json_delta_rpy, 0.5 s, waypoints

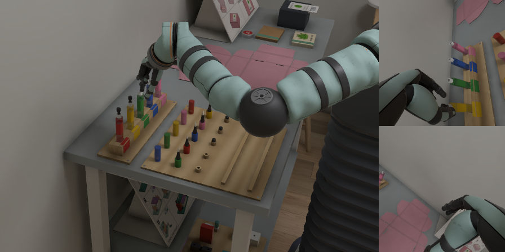R 420 -157 423, 0 0 -100, 100 0 0, 81, tips 13 -10 103, 18 89 104, 3 90 105. L 583 323 145, 15 22 -96, -82 58 0, 12, tips 12 -22 104, 13 -57 105, 6 -36 60. Base. Camera -19 1213 765, 39 -73 -56, -87 -50 5

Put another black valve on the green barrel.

{"right": {"position": {"x": -1.0, "y": 0.3, "z": 0.5}, "rotation": {"roll": 0.0, "pitch": -0.1, "yaw": 0.0}}, "left": {"position": {"x": -146.2, "y": -68.4, "z": -57.6}, "rotation": {"roll": -0.2, "pitch": 0.2, "yaw": 0.0}, "grip": 0.17, "thumb": {"thumb_x": 0.2, "thumb_y": 0.1, "thumb_z": 0.0}, "index": {"index_x": -0.5, "index_y": -0.5, "index_z": 0.0}, "middle": {"middle_x": -0.6, "middle_y": -0.6, "middle_z": 2.1}}, "base": {"forward": -0.1, "left": -0.1, "turn_left": 0.0}}
